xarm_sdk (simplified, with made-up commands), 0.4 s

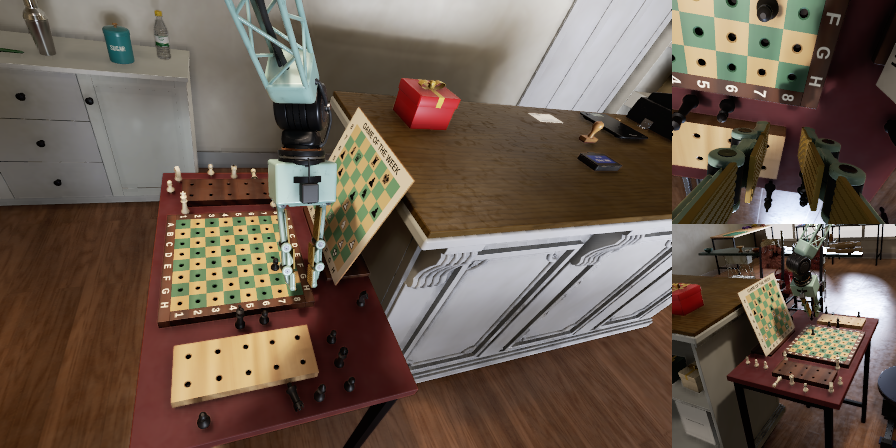R 437 -552 106, -45 -2 -89, 4 -100 0, 33. Base. Camera 3 -395 662, 69 -32 -65, -27 -94 19
arm.set_servo_cartesian([437.2, -552.2, 106.2, 179.9, 27.1, 2.1])
arm.set_gripper_position(158)
base.move(0.0, 0.0, 0.0)

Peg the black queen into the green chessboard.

arm.set_servo_cartesian([346.8, -585.3, 106.8, 180.1, 11.4, -7.1])
